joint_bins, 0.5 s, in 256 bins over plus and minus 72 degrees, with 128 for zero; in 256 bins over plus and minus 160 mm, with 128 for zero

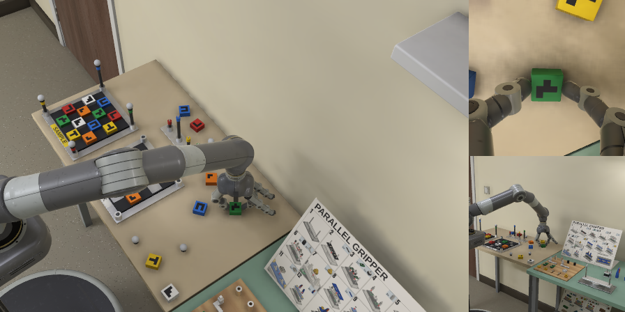R joints 45 61 39 78 -60 63 28, 680 -253 31, 4 -3 -100, 75 -66 5, 35, tips 0 -31 176, 30 116 165, 0 28 178, -30 115 165. Torso joints 756. Base. Camera 18 -880 1476, 43 43 -79, 75 -66 5

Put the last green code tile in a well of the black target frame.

129 119 130 137 130 129 136 35 128 128 128 128 129 127 128 128 128 128 128 128 127 128 128 128
